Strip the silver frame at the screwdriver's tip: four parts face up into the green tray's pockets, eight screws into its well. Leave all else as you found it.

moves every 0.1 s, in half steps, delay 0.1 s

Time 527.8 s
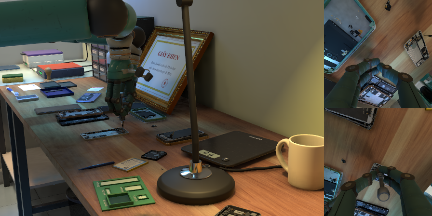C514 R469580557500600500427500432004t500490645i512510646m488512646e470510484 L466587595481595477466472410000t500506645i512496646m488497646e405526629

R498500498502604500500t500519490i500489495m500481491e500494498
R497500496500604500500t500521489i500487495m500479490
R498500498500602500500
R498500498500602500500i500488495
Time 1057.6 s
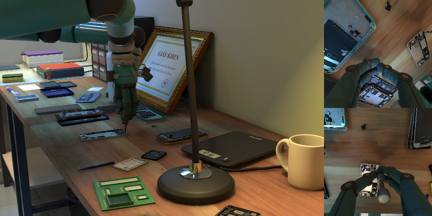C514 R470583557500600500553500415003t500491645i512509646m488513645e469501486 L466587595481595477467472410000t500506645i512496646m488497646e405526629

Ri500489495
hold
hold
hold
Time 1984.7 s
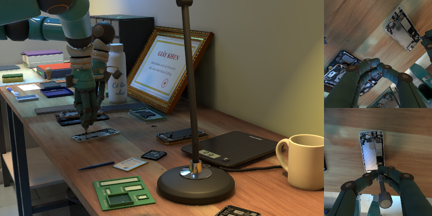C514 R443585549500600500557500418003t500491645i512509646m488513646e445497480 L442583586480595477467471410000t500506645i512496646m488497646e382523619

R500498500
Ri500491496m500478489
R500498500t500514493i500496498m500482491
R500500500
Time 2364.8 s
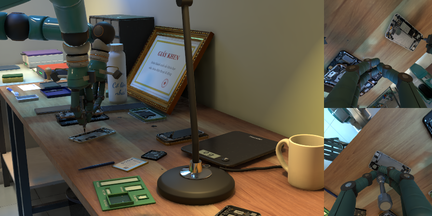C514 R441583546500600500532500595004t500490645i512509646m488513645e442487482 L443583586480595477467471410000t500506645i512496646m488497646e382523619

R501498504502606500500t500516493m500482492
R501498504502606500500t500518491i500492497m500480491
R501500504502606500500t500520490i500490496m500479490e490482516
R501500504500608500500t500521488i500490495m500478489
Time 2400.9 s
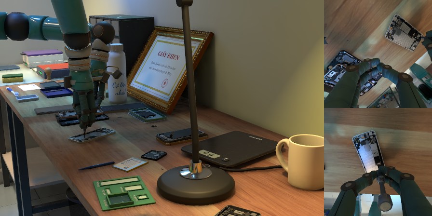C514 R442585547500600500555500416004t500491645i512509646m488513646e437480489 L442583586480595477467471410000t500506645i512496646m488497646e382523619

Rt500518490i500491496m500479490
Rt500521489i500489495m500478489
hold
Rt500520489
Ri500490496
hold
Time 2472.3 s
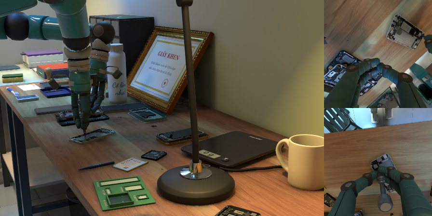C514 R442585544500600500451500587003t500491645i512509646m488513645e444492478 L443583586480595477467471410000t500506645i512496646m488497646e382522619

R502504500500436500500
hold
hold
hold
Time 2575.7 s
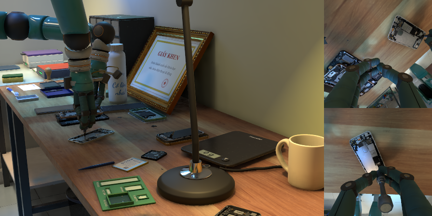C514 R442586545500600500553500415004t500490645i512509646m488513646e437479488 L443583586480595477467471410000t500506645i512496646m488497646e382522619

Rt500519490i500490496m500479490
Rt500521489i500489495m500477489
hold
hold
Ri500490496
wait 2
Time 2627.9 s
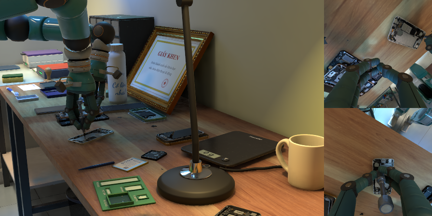C514 R443586543500600500416500554003t500491645i512509646m488513645e445494476 L442583586480595477467471410000t500506645i512496646m488497646e382523619

hold
hold
hold
hold
hold
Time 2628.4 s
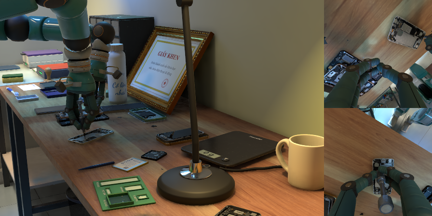C514 R443586543500600500416500554003t500491645i512509646m488513645e445494476 L442583586480595477467471410000t500506645i512496646m488497646e382523619

hold
hold
R500504500500496500500
R502504500500476500500
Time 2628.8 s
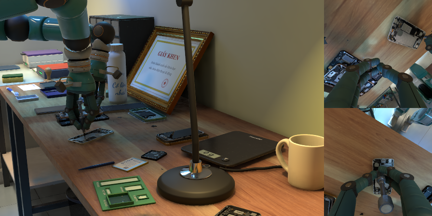C514 R443586543500600500416500554003t500491645i512509646m488513645e445494476 L442583586480595477467471410000t500506645i512496646m488497646e382523619

R502504500498452500500
R504504501498432500500e502508502
R504504501498418500500
R502504502500414500500
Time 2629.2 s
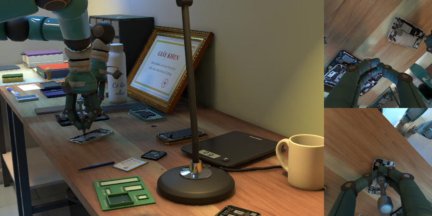C514 R443585544500600500402500518003t500491645i512509646m488513645e445495476 L443582586480595477467471410000t500506645i512496646m488497646e382523619

R502504502500414500500e502508500
R502504502498412500500
R501504504498412500500
R500504502500412500500e502508500
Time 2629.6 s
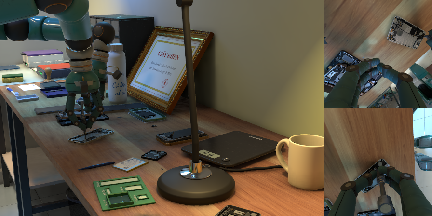C514 R444586544500600500410500456003t500491645i512509646m488513645e446497476 L442583586480595477467471410000t500506645i512496646m488497646e382523619

R500504502500412500500
R500504502500412500500
R500504502498418500500e501506504
R500504502500448500500
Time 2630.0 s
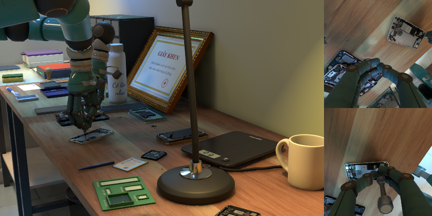C514 R444586545500600500454500411003t500491645i512509646m488513645e446499476 L442583586480595477467471410000t500506645i512496646m488497646e382523619

R498504500
Rt500518491i500492497m500479490
Rt500520489i500490496m500477489
hold
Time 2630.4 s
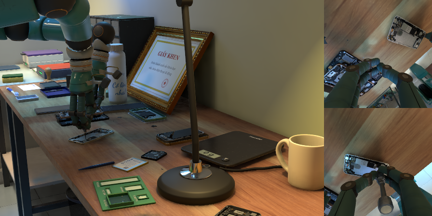C514 R444586545500600500468500405003t500491645i512509646m488513645e446499476 L442583586480595477467471410000t500506645i512496646m488497646e382523619

hold
hold
hold
hold
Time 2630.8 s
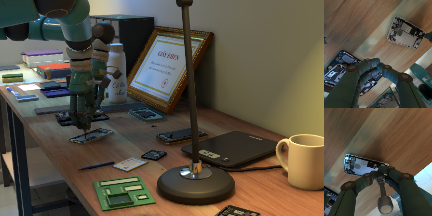C514 R444586545500600500468500405003t500491645i512509646m488513645e446499476 L442583586480595477467471410000t500506645i512496646m488497646e382523619

hold
hold
hold
hold
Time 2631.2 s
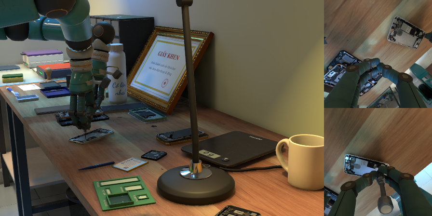C514 R444586545500600500468500405003t500491645i512509646m488513645e446499476 L442583586480595477467471410000t500506645i512496646m488497646e382523619

hold
hold
R500502500
R500500500
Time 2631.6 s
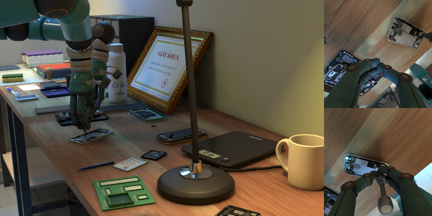C514 R444585545500600500468500405003t500491645i512509646m488513645e446499476 L442583586480595477467471410000t500506645i512496646m488497646e382523619

R500498500
R500496500
R500492500t500515493i500495498m500481491
R500488500t500514494m500482492
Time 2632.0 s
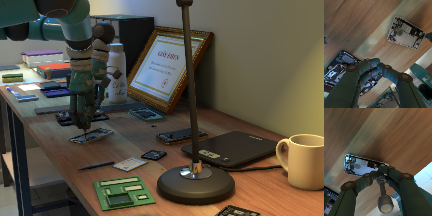C514 R444585545500600500468500405003t500491645i512509646m488513645e446498476 L443583586480595477467471410000t500506645i512496646m488497646e382523619

R500488500500506500500
R500494498500542500500i500495498
R500498498500580500500e498490502
R499500496500598500500
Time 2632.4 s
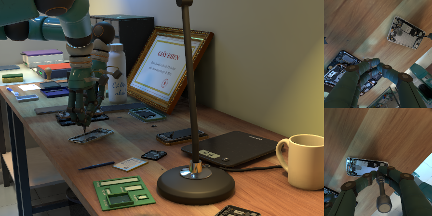C514 R444583545500600500442500419004t500490645i512509646m488513645e445497475 L443583586480595477467471410000t500506645i512496646m488497646e382523619

R500500498500602500500t500517492i500494498m500481491e498490502
R500498498500604500500t500519490i500492497m500479490
R500500498500604500500t500521489i500490496m500477489e496490503
R498502498500602500500
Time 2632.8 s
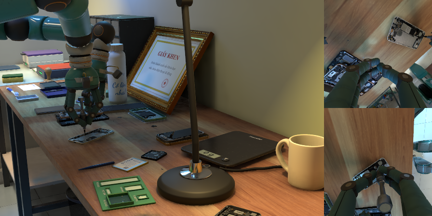C514 R444583544500600499402500481003t500491645i512509646m488513645e445495476 L443583586480595477467471410000t500506645i512496646m488497646e382523619

R498500498502602500500e496488503
R496500499502602500500
R498498498500604502500e495484507
R498498500500602502500
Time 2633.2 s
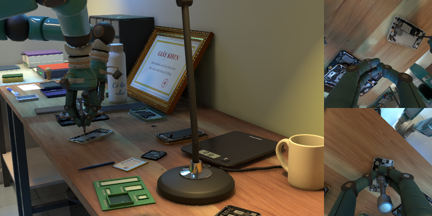C514 R443583544500600500416500554003t500491645i512509646m488513645e444492476 L443583586480595477467471410000t500506645i512496646m488497646e382523619

R496500501500602500500
R496502501500602500500e495488509
R498500502502602500500
R498498502502604500500
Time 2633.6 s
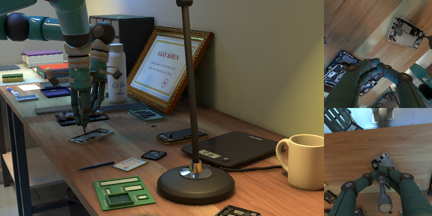C514 R442583544500600500475500597003t500491645i512509646m488513645e443490478 L442583586480595477467471410000t500506645i512496646m488497646e382523619

R498498502500596500500e493484509
R498500502500560500500
R500500500500522500500
R500500500500504500500t500518490i500492496m500479490
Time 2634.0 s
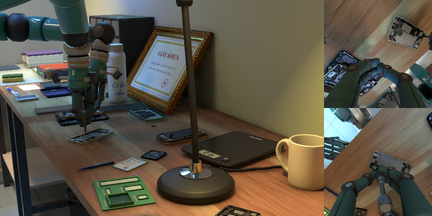C514 R442583544500600500521500598003t500491645i512509646m488513645e442488479 L443583586480595477467471410000t500506645i512496646m488497646e382523619

R500500500t500514493i500495498m500482492
hold
hold
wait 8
R500500500500544500500
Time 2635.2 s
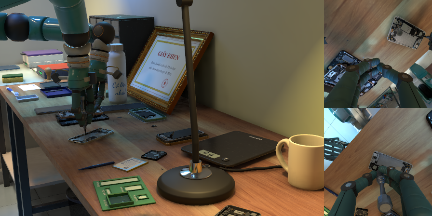C514 R442583544500600500521500598004t500490645i512509646m488513646e442488479 L443583586480595477467471410000t500506645i512496646m488497646e382523619

R498500502502588500500e495488507
R499500504502606500500t500515493
R501498504500606500500t500518491i500492497m500480491e492482511
R503500504500606502500t500520490i500490496m500478490
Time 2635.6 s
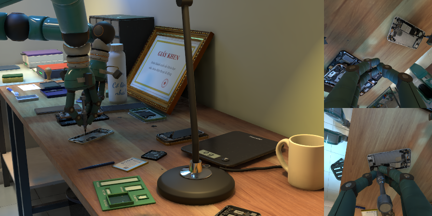C514 R442583545500600500573500568004t500490645i512509646m488513646e442486481 L443583586480595477467471410000t500506645i512496646m488497646e382523619

R501498504502606500500t500521489i500490495m500477489e490482516
R501498504502608500500
R503498504502608500500e487478518
R504502501500606500500
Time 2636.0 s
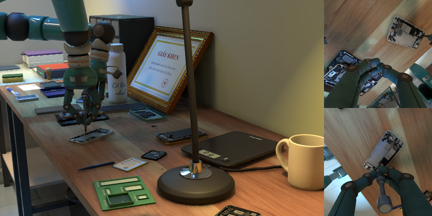C514 R442583546500600500599500486003t500491645i512509646m488513645e439481485 L442583586480595477467471410000t500506645i512496646m488497646e382523619

R504500501500606500500
R504498501502606500500e495490505
R502500500502600500500
R500504498500564500500
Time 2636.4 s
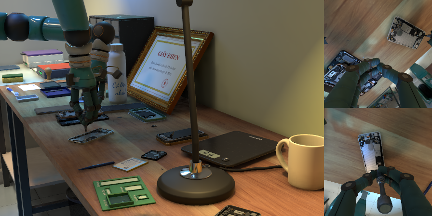C514 R443583546500600500562500421003t500491645i512509646m488513645e438479487 L443583586480595477467471410000t500506645i512496646m488497646e382523619

R498508498
R498508498t500518490i500492497m500479490
R500508498t500514493i500496498m500482492
R500506500
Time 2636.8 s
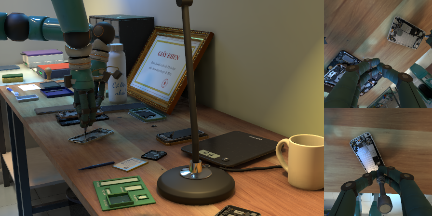C514 R443585545500600499553499415003t500491645i512509646m488513646e437479488 L443583586480595477467471410000t500506645i512496646m488497646e382523619

R500506502i500495498
hold
R500504500
hold
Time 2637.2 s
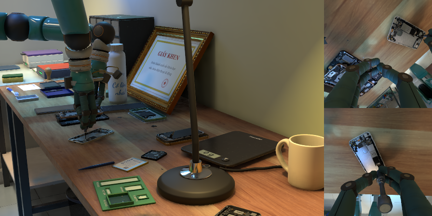C514 R443586545500600499553499415004t500490645i512509646m488513646e438480488 L443583586480595477467471410000t500506645i512496646m488497646e382523619

hold
Rt500516492i500493497m500481491
Rt500518490i500491496m500479490
Rt500520489i500490496m500478489
